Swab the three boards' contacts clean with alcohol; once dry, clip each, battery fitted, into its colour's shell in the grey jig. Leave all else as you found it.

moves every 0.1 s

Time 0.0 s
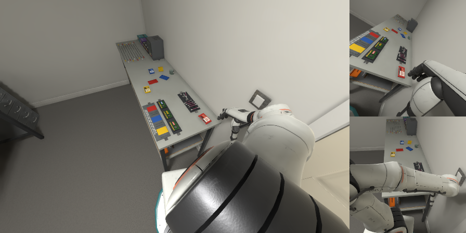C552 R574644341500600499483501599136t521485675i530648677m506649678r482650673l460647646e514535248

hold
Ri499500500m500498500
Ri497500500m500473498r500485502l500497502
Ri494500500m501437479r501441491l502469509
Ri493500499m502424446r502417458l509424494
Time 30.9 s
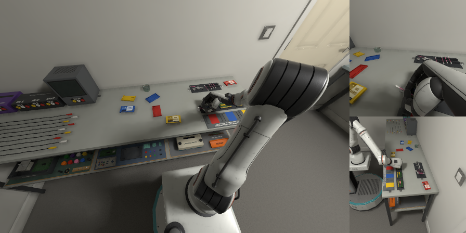C552 R547655388441580487481502598000t526558655i527574657m510564589r486561579l469560572e554539298

R495499499
R520500503
R541500507
R549500508
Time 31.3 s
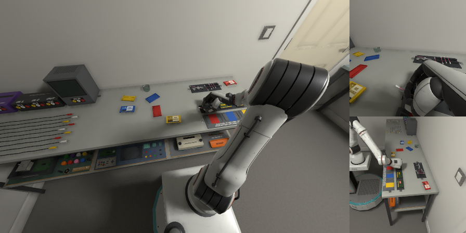C552 R553655389441580488482501598000t526558655i527573657m510564589r486561579l469560572e557540299

R544500507
R531500504
R506500500
R480500496
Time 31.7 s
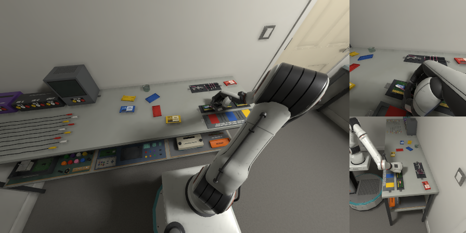C552 R565655391440579488481501598000t526558655i527573657m510564589r486561579l469560572e563544302

R459500493
R450499491
R455500491
R469500494
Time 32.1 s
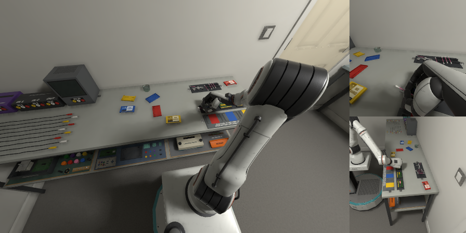C552 R548655388441580487481502598000t526558655i527574657m510564589r486561579l469560572e554539298

R495499499
R520499503
R540499506
R549500508
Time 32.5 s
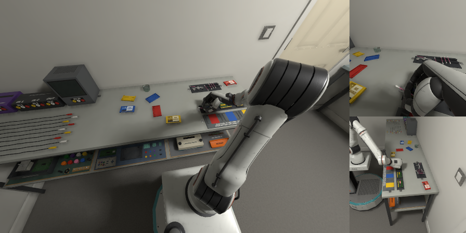C552 R553655389441580488482502598000t526558655i527573657m510564589r486561579l469560572e557540299

R545500507
R532500505
R514495502
R500490502
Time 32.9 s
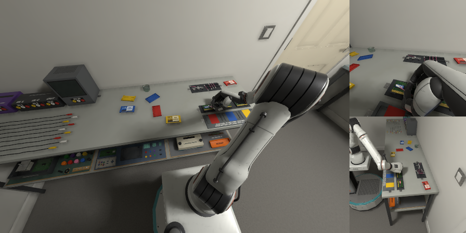C552 R567655391440579487481502598000t526558655i527573657m510564589r486561579l469560572e564545303

R491485514
R488483528
R486485535
R487490532
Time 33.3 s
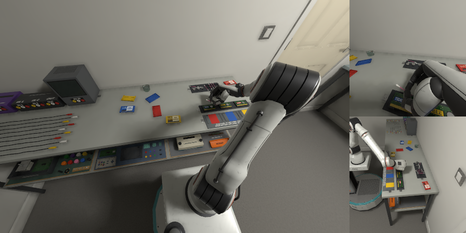C552 R564649399441579487481502598000t526558655i527573657m510564589r486561579l469560572e561545306

R492494520
hold
Rt501514490
hold
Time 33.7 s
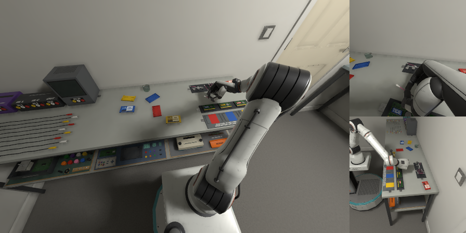C552 R561647407441579487481502598000t526558655i527573657m510564589r486561579l469560572e561546308

hold
R502499503500504499500
R506499508499508497500
R510499515497514495500
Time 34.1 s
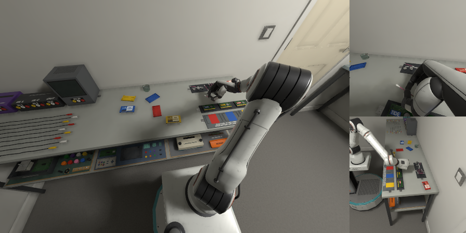C552 R562647409441580490487503599000t526558655i527573657m510564589r486561579l469560572e560546307

R514498522496520493500
R518497527495525491500
R519498529494527490500
R517498528495525491500
